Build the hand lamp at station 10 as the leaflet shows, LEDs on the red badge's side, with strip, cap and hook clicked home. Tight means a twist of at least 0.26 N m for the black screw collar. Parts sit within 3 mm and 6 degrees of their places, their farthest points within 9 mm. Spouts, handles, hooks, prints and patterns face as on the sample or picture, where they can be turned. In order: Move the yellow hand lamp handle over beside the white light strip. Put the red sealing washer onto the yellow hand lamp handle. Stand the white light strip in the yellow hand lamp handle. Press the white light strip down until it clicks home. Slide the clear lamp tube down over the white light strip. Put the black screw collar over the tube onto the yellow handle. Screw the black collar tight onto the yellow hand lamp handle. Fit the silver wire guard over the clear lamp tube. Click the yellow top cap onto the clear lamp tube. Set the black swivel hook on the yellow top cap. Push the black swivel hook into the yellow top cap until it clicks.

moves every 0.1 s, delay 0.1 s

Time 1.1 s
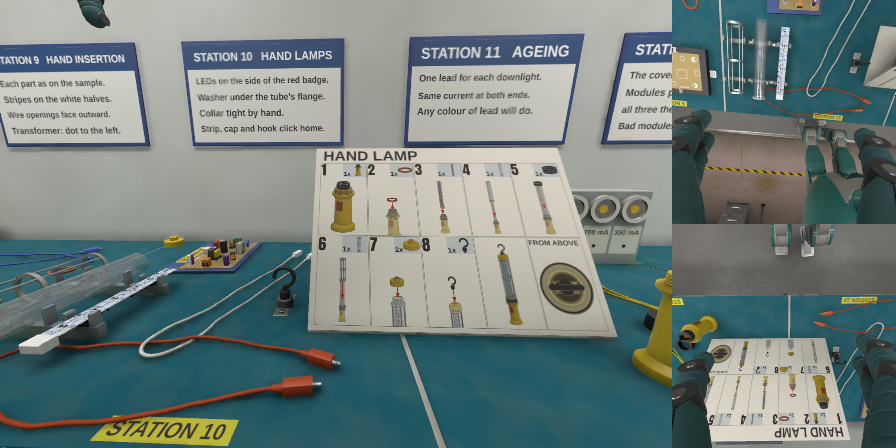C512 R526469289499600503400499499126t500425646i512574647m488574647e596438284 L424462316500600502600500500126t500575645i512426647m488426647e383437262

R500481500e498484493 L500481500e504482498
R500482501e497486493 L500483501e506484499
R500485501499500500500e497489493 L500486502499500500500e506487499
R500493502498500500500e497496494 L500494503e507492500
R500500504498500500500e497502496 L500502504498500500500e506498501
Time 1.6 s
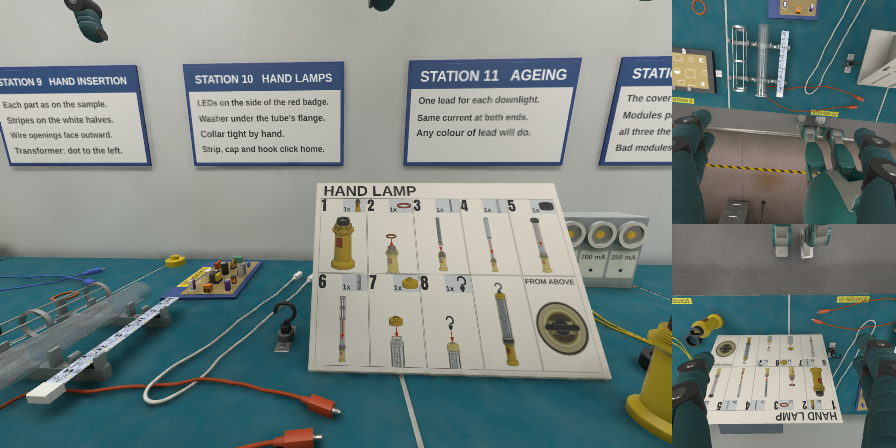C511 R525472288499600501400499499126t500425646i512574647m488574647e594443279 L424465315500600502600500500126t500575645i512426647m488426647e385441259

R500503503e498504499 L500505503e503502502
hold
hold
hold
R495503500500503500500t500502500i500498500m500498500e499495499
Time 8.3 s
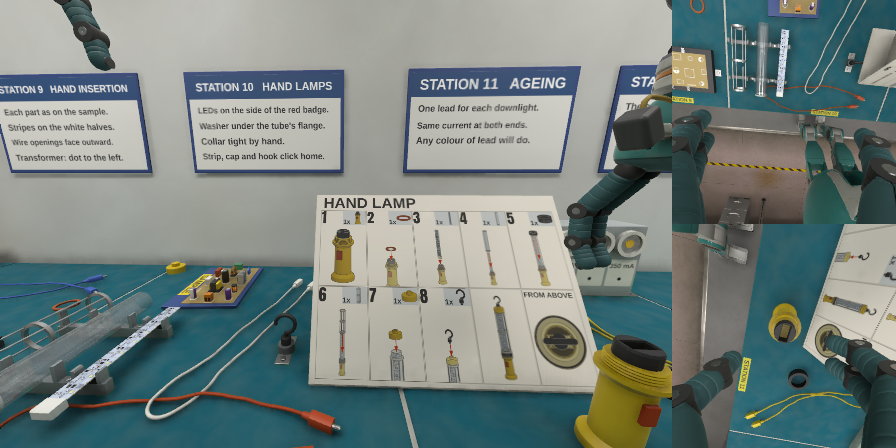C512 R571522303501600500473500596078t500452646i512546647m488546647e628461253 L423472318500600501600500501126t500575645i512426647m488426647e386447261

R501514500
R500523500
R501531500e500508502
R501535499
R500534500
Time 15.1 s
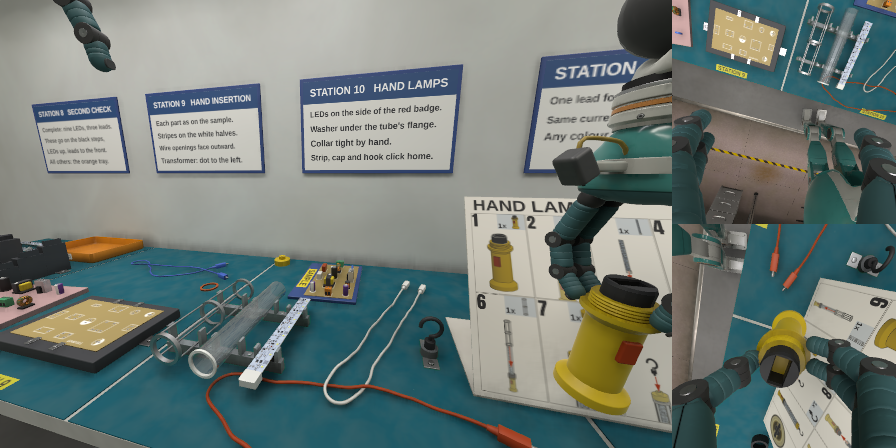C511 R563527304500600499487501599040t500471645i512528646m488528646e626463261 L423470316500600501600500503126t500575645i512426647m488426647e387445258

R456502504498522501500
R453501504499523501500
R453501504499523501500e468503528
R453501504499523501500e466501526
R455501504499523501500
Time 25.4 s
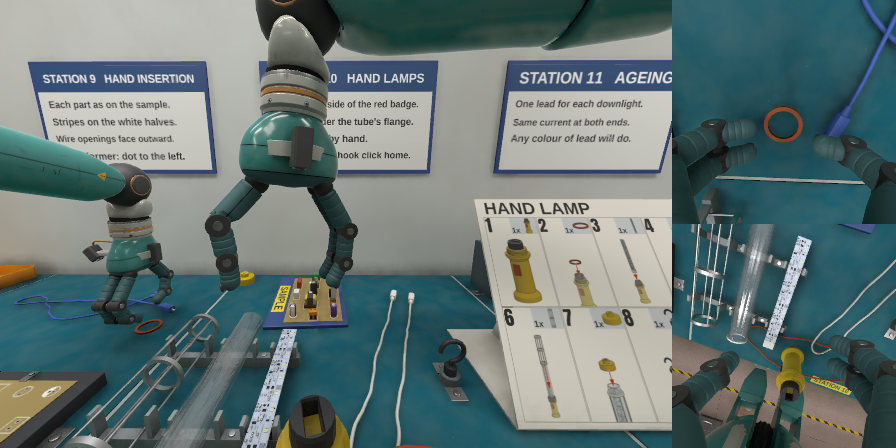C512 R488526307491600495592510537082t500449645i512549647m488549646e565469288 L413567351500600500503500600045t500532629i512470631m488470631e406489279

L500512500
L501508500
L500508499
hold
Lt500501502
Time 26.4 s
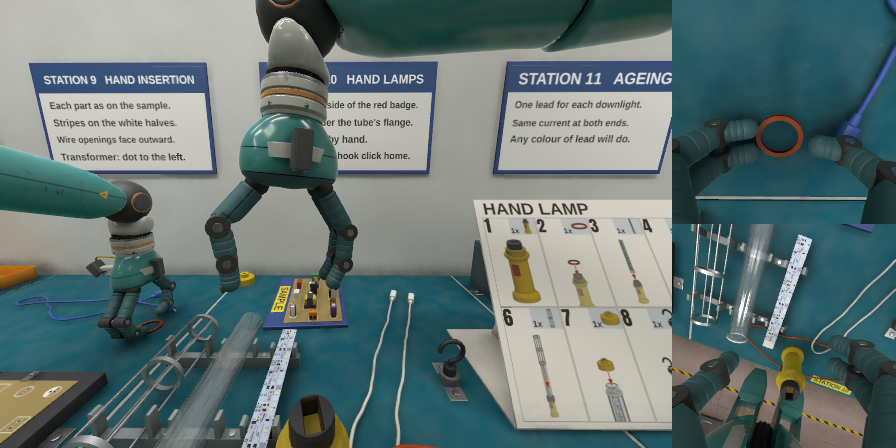C512 R488527307491599495592510537082t500449645i512549647m488549646e565470289 L413572352500600503502497600038t500528629i512473631m488473631e407492279

Li500505500m500505500
Li500505500m500505500
Lt500501500i500505500m500505500
Li500505500m500505500
Lt500501500i500505500m500505500
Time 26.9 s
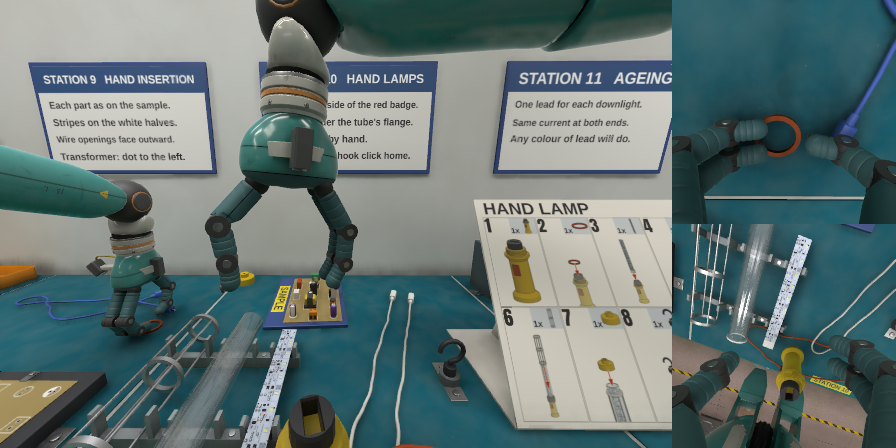C512 R488526307491599495592510537082t500449645i512549647m488549646e565470289 L413572352500600503502497600030t500527629i512480631m488480631e407492279

Li500505500m500505500
Li500505500m500505500
Li500505500m500505500
Li500505500m500505500
Li500505500m500505500
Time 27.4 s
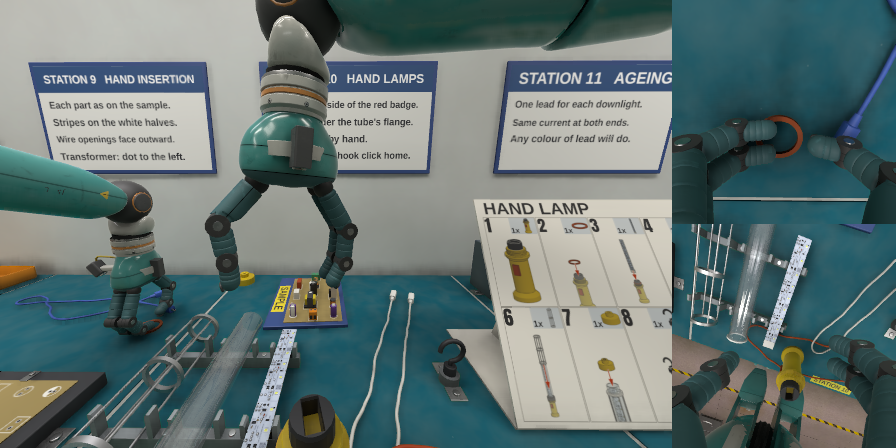C512 R488526307491600495592510537082t500449645i512549647m488549646e565470289 L413572352500600503502497600024t500528629i512487631m488487631e407492279

Li500505500m500505500
Li500505500m500505500
Li500505500m500505500
Lt500492500i500501499m500501499
Lt500490499i500501498m500501498
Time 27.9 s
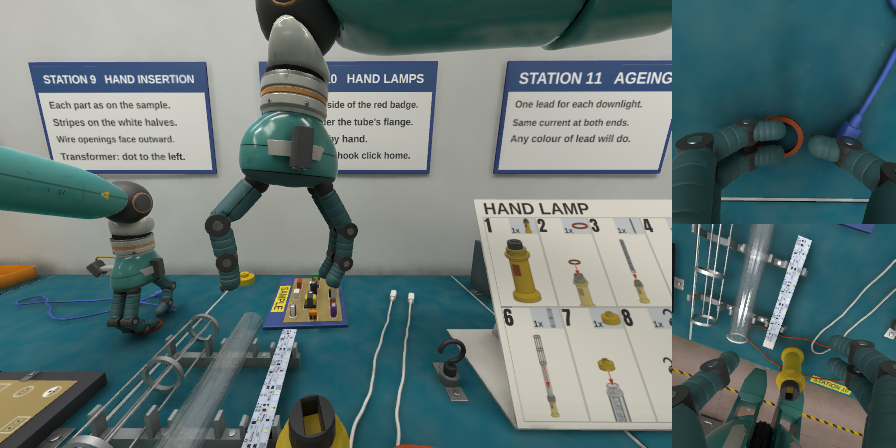C512 R488526307491600495592510537082t500449645i512549647m488549646e565469289 L413572352500600502503498600017t500528629i512494631m488494631e407492279

Li500500499m500500499
Lt500493499i500502499m500502499
Li500502500m500502500
Lt500498501i500503500m500503500
Lt500498501
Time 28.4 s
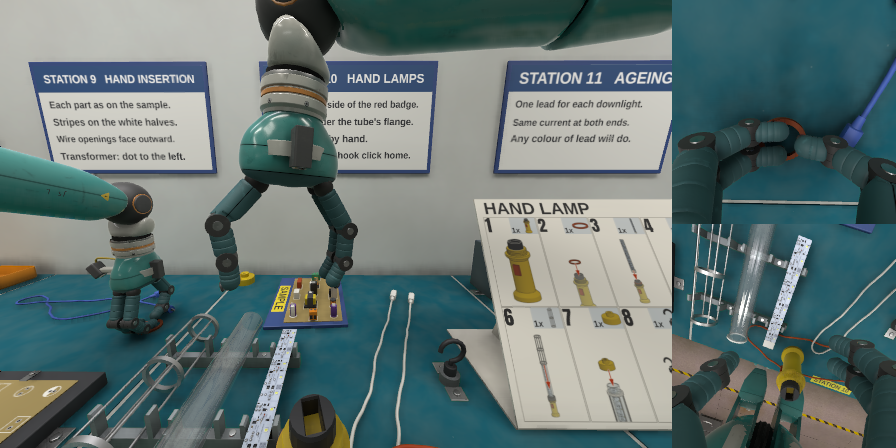C512 R488526307491600495592510537082t500449645i512549647m488549646e565469289 L413573351500600502502498600005t500517627i512496629m488495629e408492279

Lt500498501i500501501m500502500
L500499498t500498501
L500496499
L500492500t500498501
L500490500t500498500
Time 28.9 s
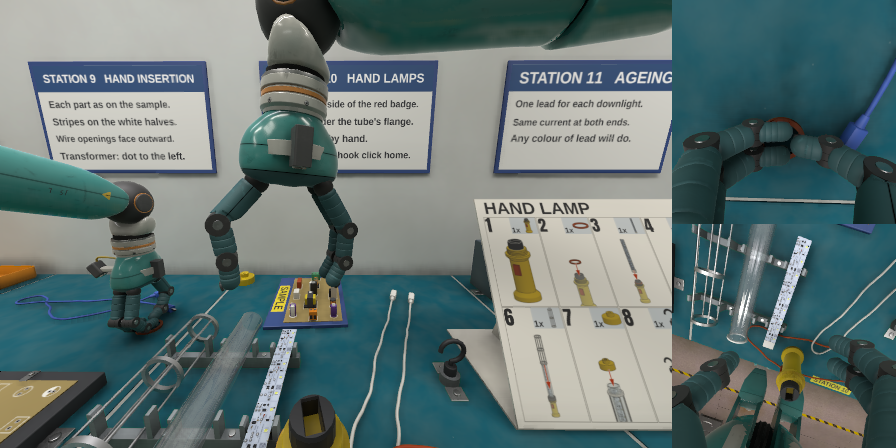C512 R488526307491600495592510537082t500449645i512549647m488549646e565469289 L414572351500600500503500600000t500514628i512498629m488498629e408492279

L500486499
L500482499
L500477500
L500475500
L500478500
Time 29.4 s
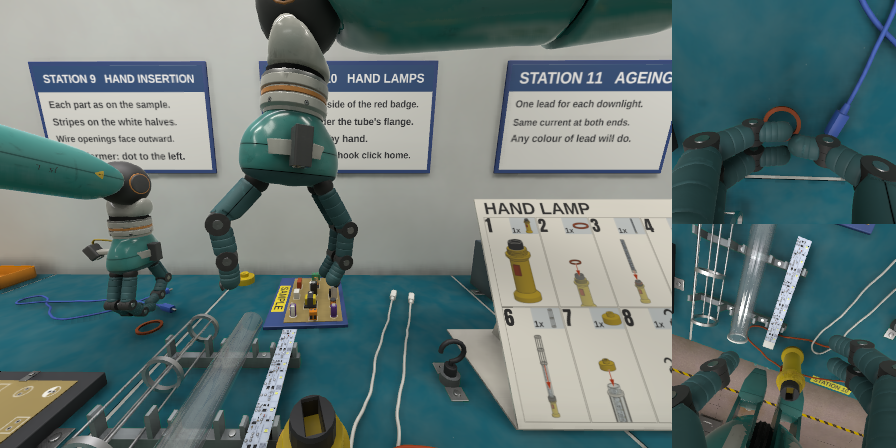C512 R488526307491600495592510537082t500449645i512549647m488549646e565469288 L414563351500600501503499600000t500512628i512498629m488498629e404487278

L500486499
L500493500
hold
hold
hold
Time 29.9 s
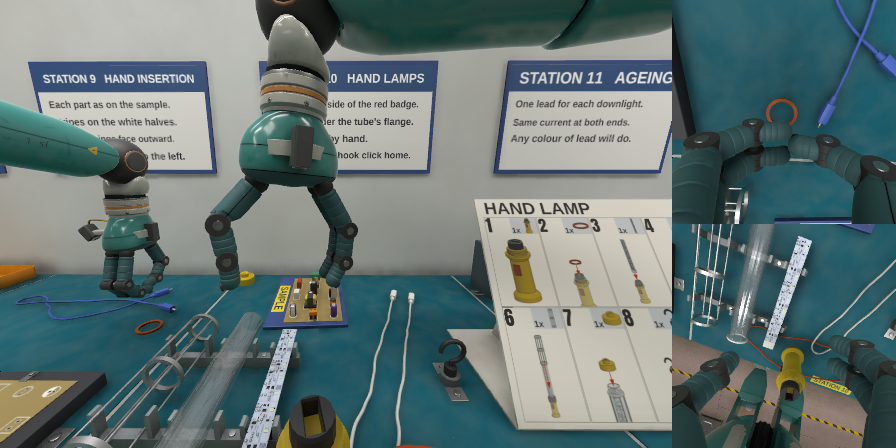C512 R488526307491600495592510537082t500449645i512549647m488549646e565469288 L414556351500600500503500600000t500512628i512498629m488498629e403483278

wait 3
L500502499
hold
hold
L500500500
L500500500500501500500
L500501500500504500500t500504501i500493502m500493502
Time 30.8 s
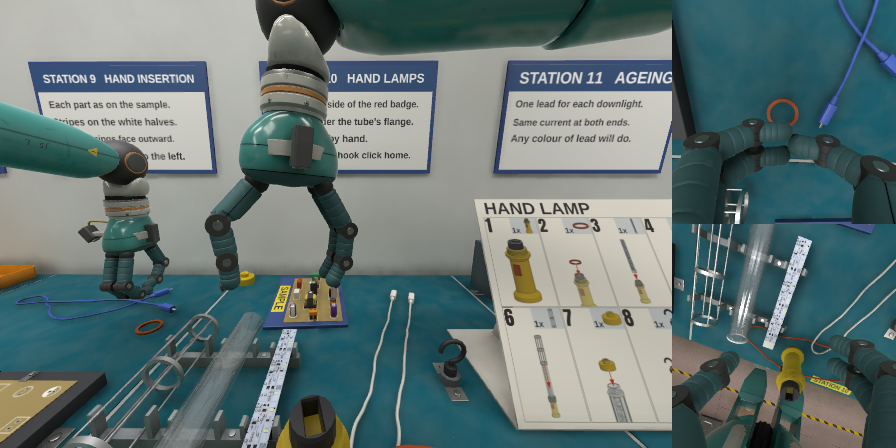C512 R488526307491600495592510537082t500449645i512549647m488549646e565469288 L414556351500600500503500600000t500512628i512498629m488498629e403483278

L500501500500508500500t500513503i500481502m500481502
L501502500500512500500t500518501i500476501m500476501
L501503500500515500500t500516501i500480500m500480500
L500504500500516500500i500486500m500486500
L500503500500517500500t500504500m500492500
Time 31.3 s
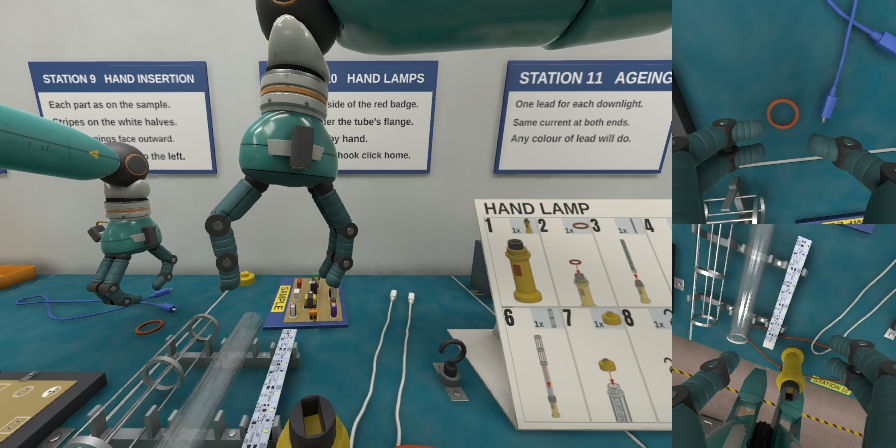C512 R488526307491600495592510537082t500449645i512549647m488549646e565469288 L414557351500600500523500597037t500530630i512475631m488475631e403483278

L501503500500517500500
L501503500500516500500
L500503500500516500500
L500503500500517500500
L500503499500517500500
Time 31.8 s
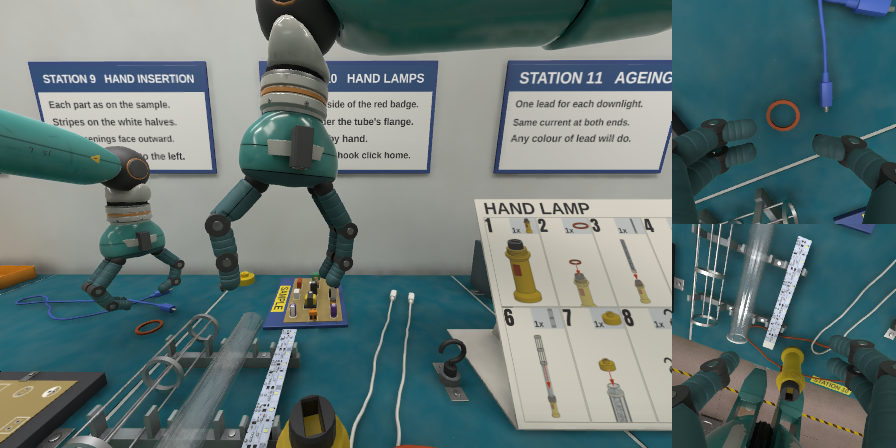C512 R488526307491600495592510537082t500449645i512549647m488549646e565469288 L414559351500600500553500585045t500532630i512470631m488469631e403484278

L500503499500516500500
L500503500500516500500
L501503500500516500500
L501503500500513500500
L500502500500509500500
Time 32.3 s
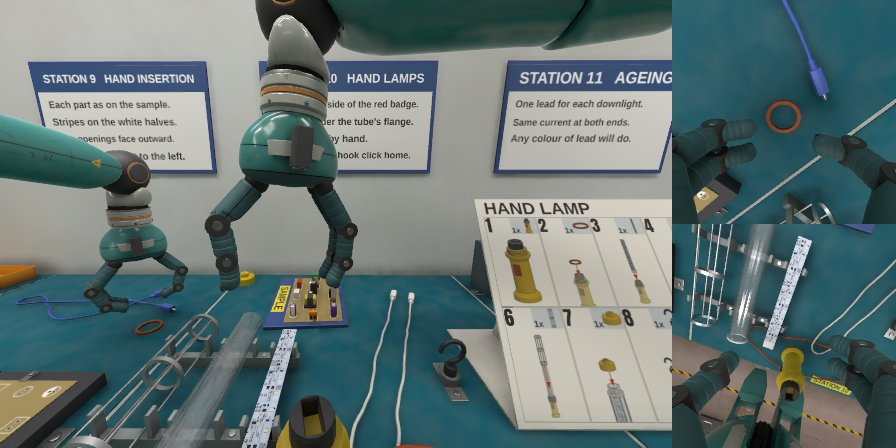C512 R488526307491600495592510537082t500449645i512549647m488549646e565469288 L414560350500600500576500565045t500532630i512470631m488469631e403485278

hold
L500500500500501500500
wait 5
L500499500
hold
hold
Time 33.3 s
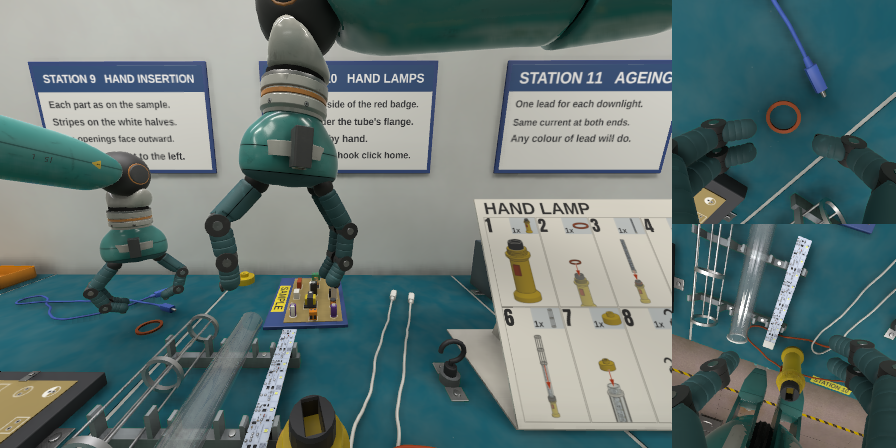C512 R488526307491600495592510537082t500449645i512549647m488549646e565469288 L414560350500600500580500561045t500532630i512470631m488469631e403486278

hold
L500506500
L500512500
L500519500
L500522500
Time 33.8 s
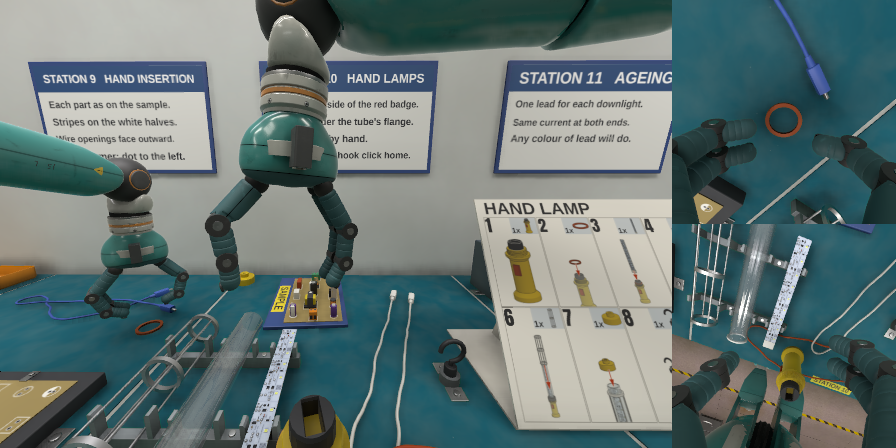C512 R488526307491600495592510537082t500449645i512549647m488549646e565469289 L414563350500600500579500561045t500532630i512470631m488469631e404487278

L500521499
L500516500
L500510500
L500507500
L500504500
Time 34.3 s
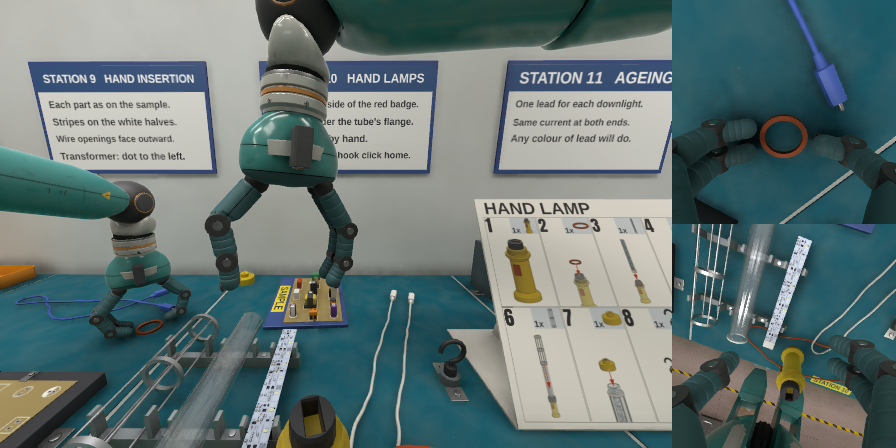C512 R488526306491600495592510537082t500449645i512549647m488549646e565469288 L414572350500600500579500561045t500532630i512470631m488469631e407492279

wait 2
Lt500497500i500505500m500505500
hold
Lt500496500
Lt500494500i500505500m500505500
Lt500495500i500505500m500505500
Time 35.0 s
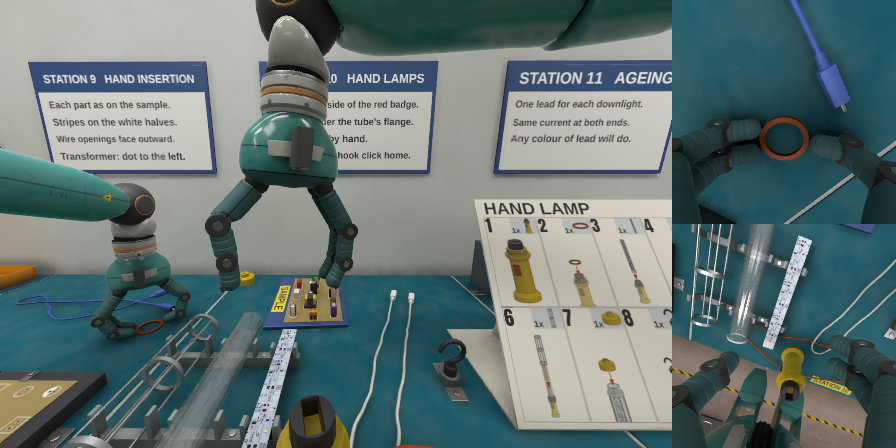C512 R488526307491600495592510537082t500449645i512549647m488549646e565469289 L414573350500600500580500561039t500529630i512474630m488473630e408493279

Li500505500m500505500
Lt500501500i500501500m500501500
Lt500499499i500502499m500501499
Lt500498499m500502499
Lt500497499i500502499
L500499500t500496499i500504499m500503499
L500496500
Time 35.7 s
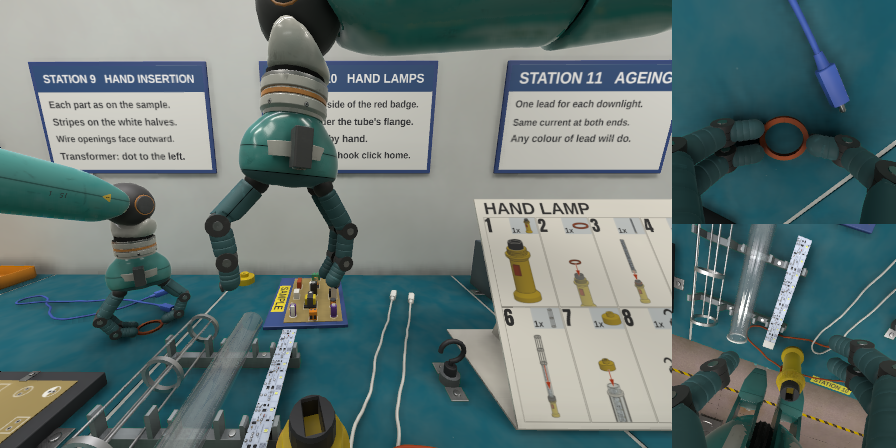C512 R488526306491600495592510537082t500449645i512549647m488549646e565469289 L414573350500600500579500561034t500527629i512476631m488476630e407493279

L500493500t500497499
L500491501
L500488500
L500483500
L500478500
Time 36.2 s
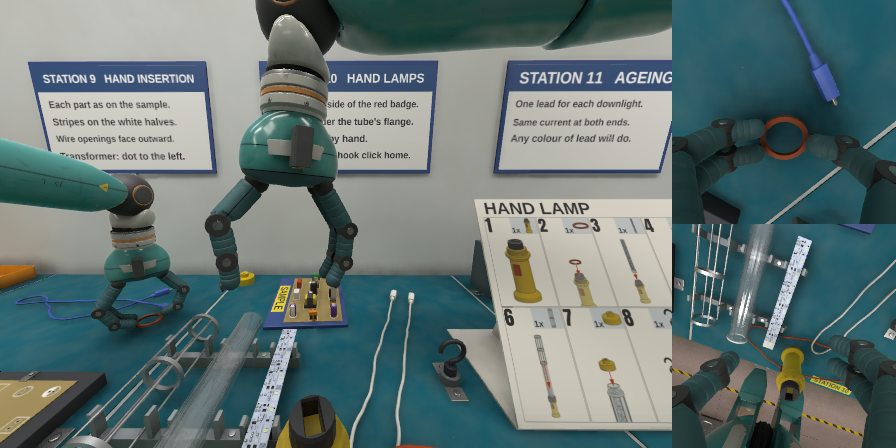C512 R488526307491600495592510537082t500449645i512549647m488549646e565469288 L414568350500600500579500561033t500527630i512477631m488476630e406490278

L500475500
L500476500
L500481500
L500489500499500500500
L500495500
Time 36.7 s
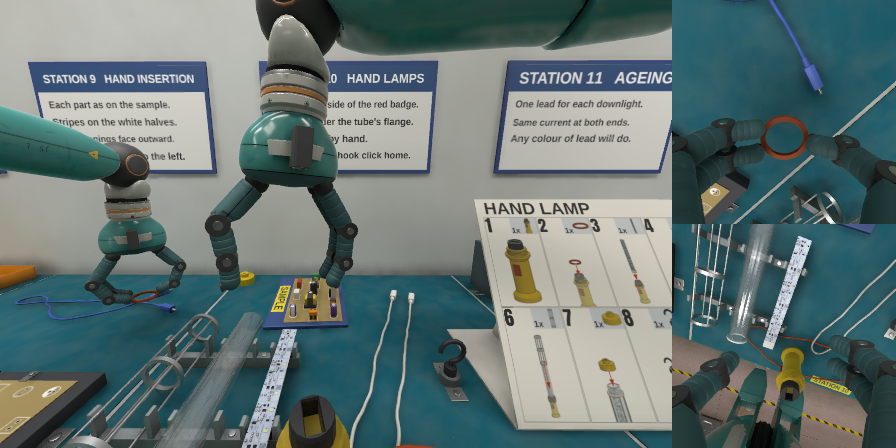C512 R488526307491600495592510537082t500449645i512549647m488549646e565469288 L414556350500600500579500561033t500527630i512477631m488476630e402484278

hold
hold
hold
L500493500
L500484500
L500474500
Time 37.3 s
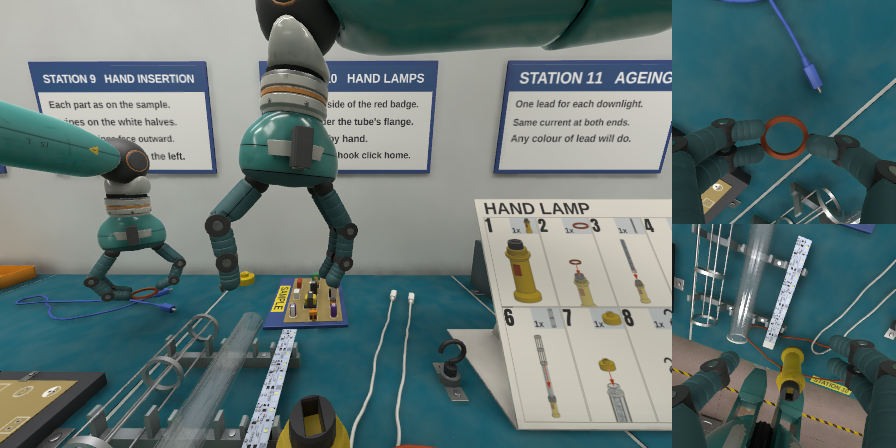C512 R488526307491600495592510537082t500449645i512549647m488549646e565469289 L414555350500600500580500561033t500527630i512477631m488476630e402483278

L500470500
L500473500
L500483500
L500492500
L500497500
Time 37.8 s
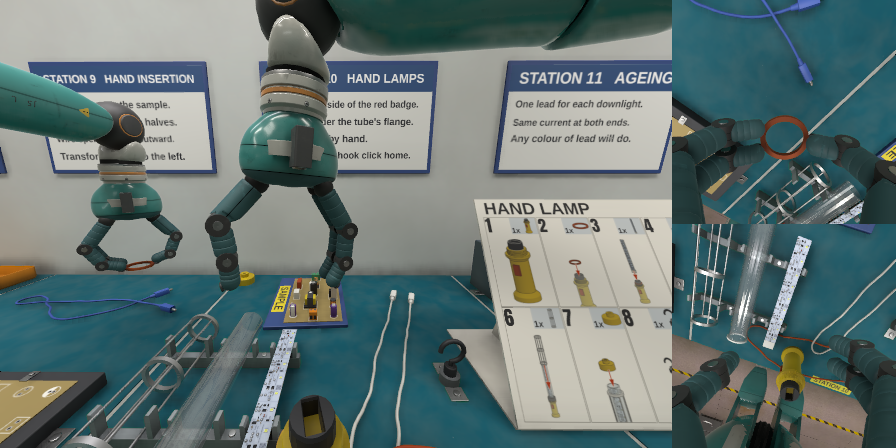C512 R488526307491600495592510537082t500449645i512549647m488549646e565469289 L414541350500600500580500561033t500527630i512477631m488476630e401476277

hold
hold
hold
B497496504
B493490511
B488482518
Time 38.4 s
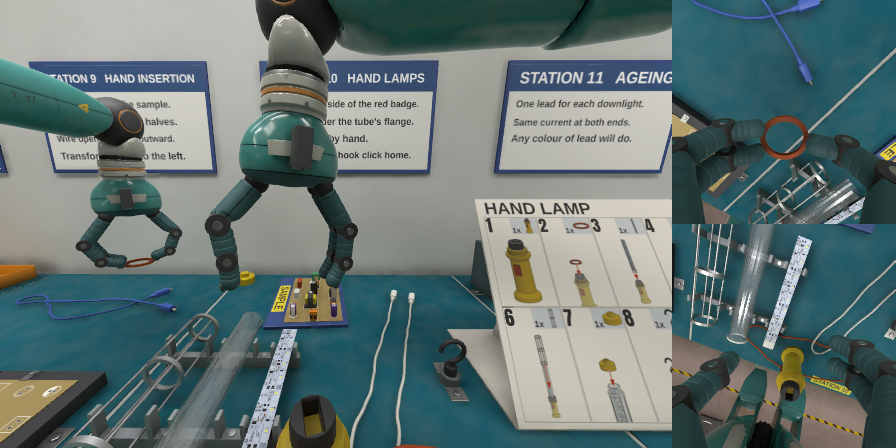C512 R488526306491600495592510537082t500449645i512549647m488549646e565469288 L414541350500600500579500561033t500527630i512477631m488476630e401475276

B484476523
B481471528
B479468532
B478466534
B478467534
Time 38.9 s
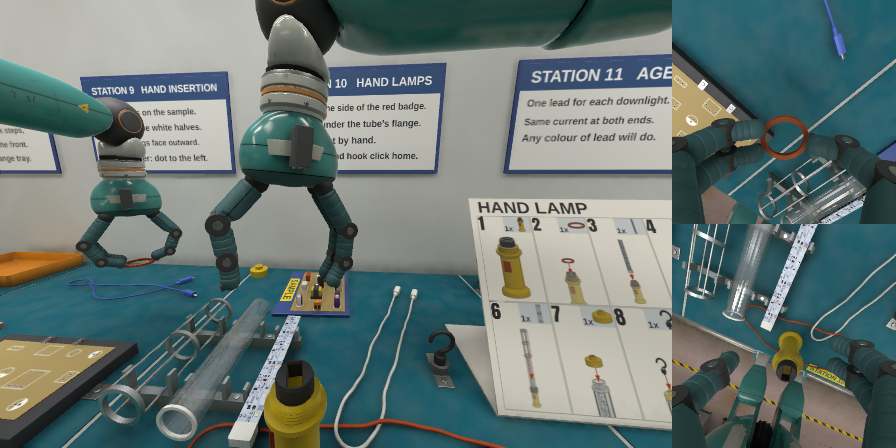C512 R489524307491600495592510538082t500449645i512549647m488549646e566467289 L415538350500600500579500561033t500527630i512477631m488476630e402473276

B480469531
B482473527
B485478522
B490484516
B495491509
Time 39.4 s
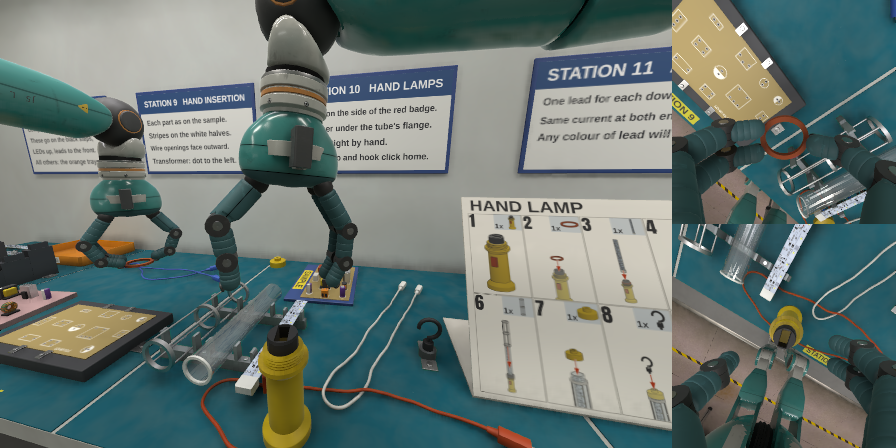C511 R487522308491600495592510538082t500449645i512549647m488549646e564465291 L413536351500600500579500561033t500527630i512477631m488476630e400471278

hold
hold
hold
hold
hold
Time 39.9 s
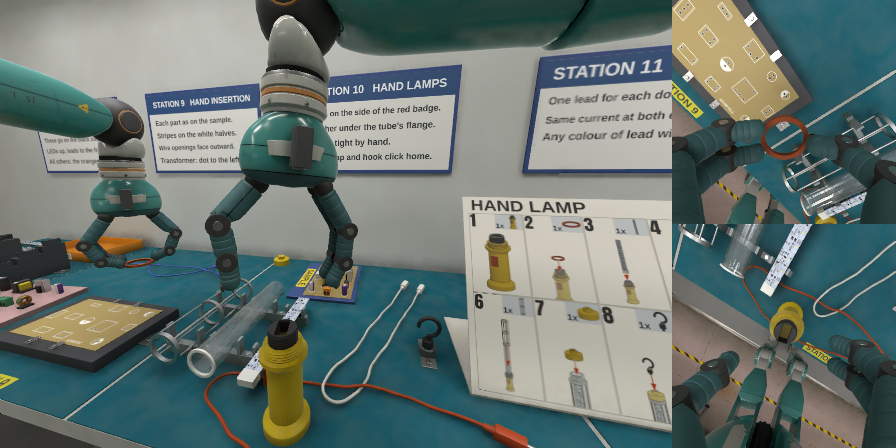C511 R487523308491600495591510540082t500449645i512549647m488549646e565466292 L412538349500600500578500563033t500527630i512477631m488476630e401472276

hold
hold
hold
hold
R501497500501496501500t500497500i500503500m500503500
R501494500503491502500t500489500i500512500m500512500
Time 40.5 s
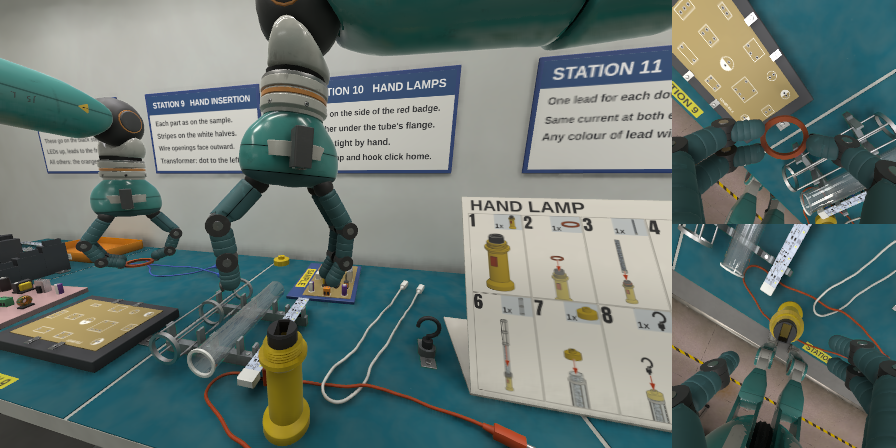C511 R488524306491600495592510538082t500449645i512549647m488549646e566467289 L414538349500600500579500561033t500527630i512477631m488476630e402473276

R502489499504484504500t500483500i500519500m500519500
R503486499505479505500t500479500i500521500m500522500
R504484499507476505500t500484500i500515500
R504483498507474506500
R503482499507473506500i500502500
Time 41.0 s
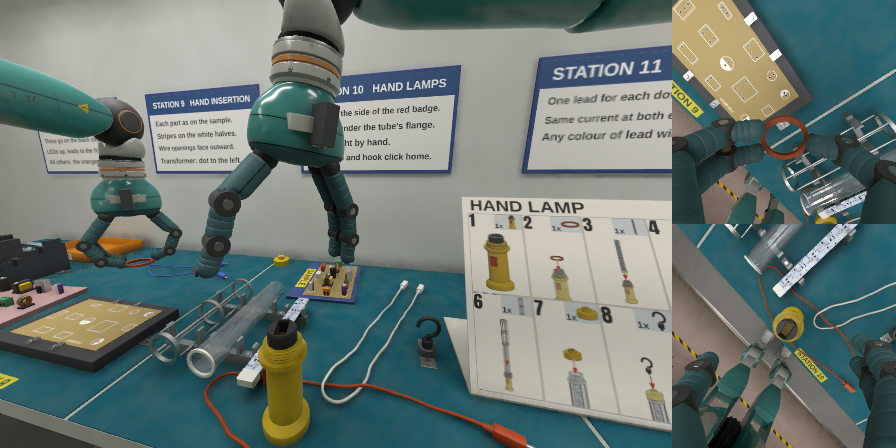C511 R489519306486599499578512562123t500430646i512570647m488570647e571466288 L414538350500600500579500561033t500527630i512477631m488476630e401473276

R503482499508474506500t500501500
R503482499509474506500t500501500
R504483499509474505500
R504483499509474504500e513495496
R504482499510474504500e513494496
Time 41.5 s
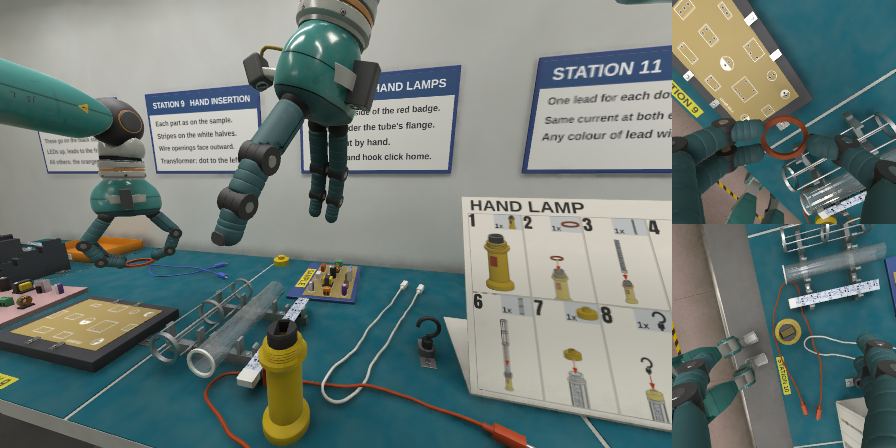C511 R491508305473596505532504595126t500425646i512574647m488574647e579465287 L414538349500600500579500561033t500527630i512477631m488476630e401473276

R503482499511474504500
R503483498511475504500
R504483499511475504500
R505484499512475504500
R505484498513475504500
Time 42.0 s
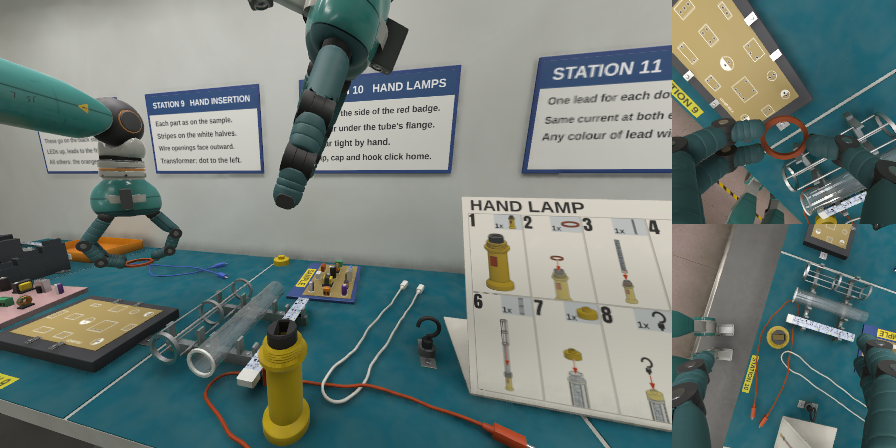C511 R492498305462592509485485598126t500425645i512574647m488574647e586463285 L414538349500600500579500561033t500527630i512477631m488476630e401473276

R506485498513476504500
R508488497514476503500
R510489497515476503500 L501500499
R512491496515476503500 L506499496500501500500
R514494495515477503500 L512498493500502500500
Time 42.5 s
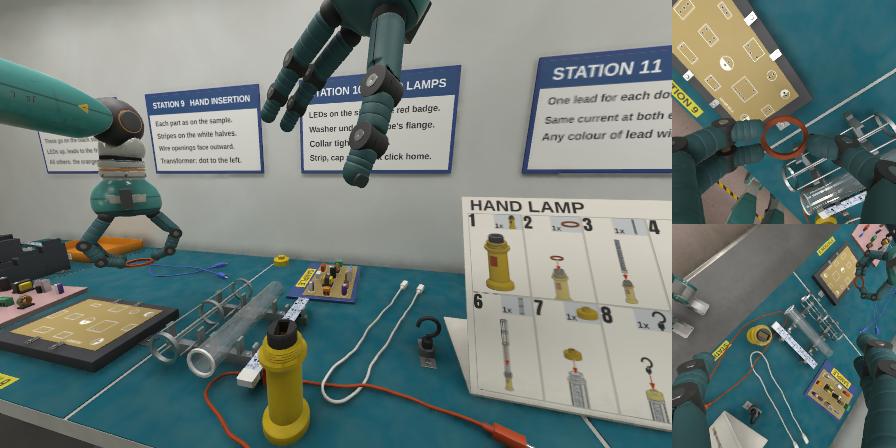C511 R496490304451586512446459574126t500425645i512574647m488574647e594465282 L415538349500600500579500561033t500527630i512477631m488476630e401473276

R515498495516478502500e523507488 L522497487500504500500
R514502496518478502500e522508488 L530496482501505500500
R511505496518478502500e520511488 L536495478501506500500
R509509497518479501500 L540495475500507499500
R507511498519480501500 L542493475500508499500
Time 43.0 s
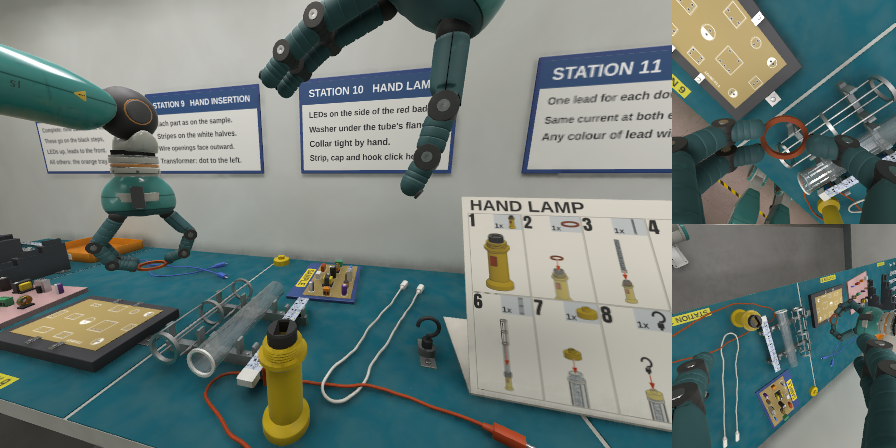C511 R503490301441579516426440529126t500425645i512574647m488574647e606470276 L428537341499600501583500555033t500527630i512477631m488476630e397471273

R506515498519480501500 L542495474500507499500
R505516498520480501500 L542495474500507499500
R504517498520480501500 L541494474500507500500
R504518498520481501500 L542495474500508500500
R504519499521481500500 L543494475500508499500
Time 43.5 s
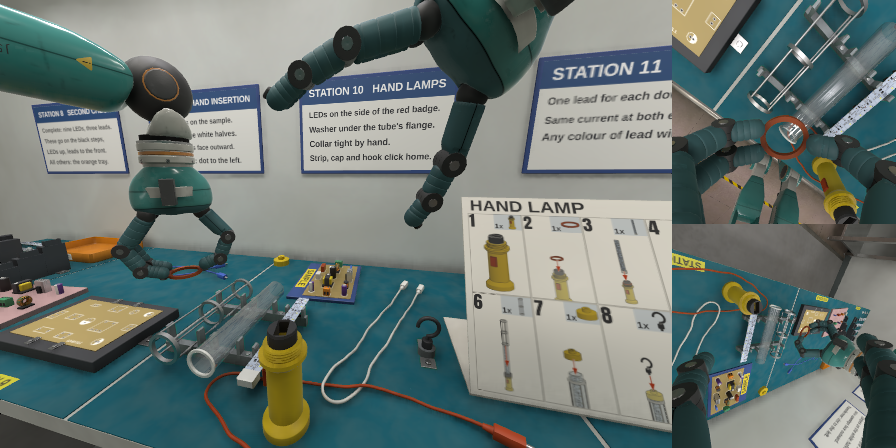C511 R506497300433571520426437476126t500425645i512574647m488574647e614479269 L451534327500600502590499543033t500527630i512477631m488476630e397468273

R503518499522482500500 L542495475500507499500
R503518499522482500500 L541495475500507499500
R503519498522483500500 L540495475500506500500
R504518499523484500500 L538497477500504500500
R504518499523484500500 L532504480e519499509
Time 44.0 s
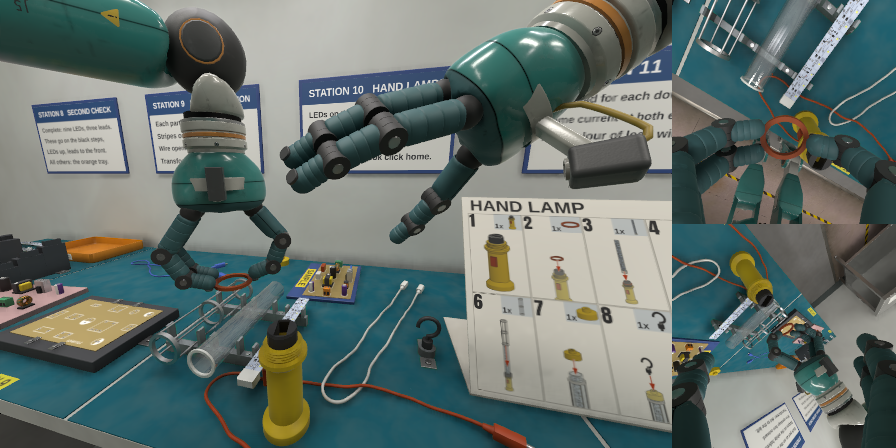C511 R508507300425562523443456431126t500425645i512574647m488574647e621489262 L474531313501600503595498530033t500527630i512477631m488476630e406467278

R503518499523484499500 L525511485
R503517499522485499500 L514515492
R503515499520487500500 L504514497
R502512499515491500500 L499508500
R501508500510494500500 L499502500500501500500
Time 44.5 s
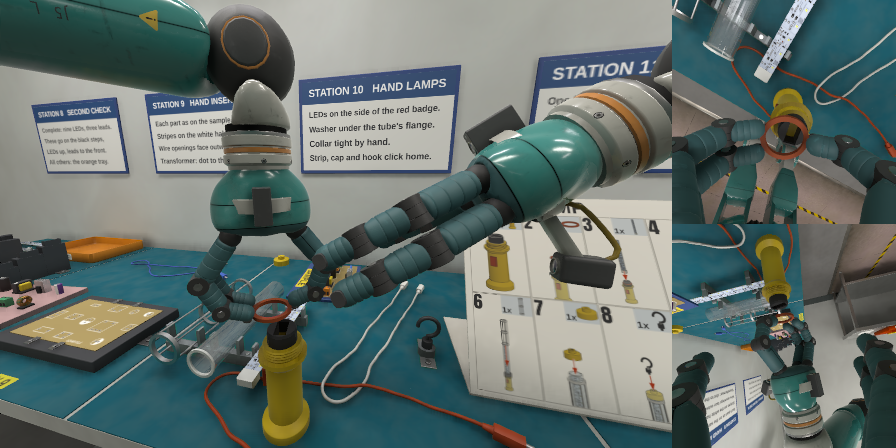C511 R510516299418552525466491406126t500425645i512574647m488574647e625496254 L485536306501600503596498529033t500527630i512477631m488476630e413469282

hold
R500501500501499500500 L500500500
hold
hold
L502499501500500499500
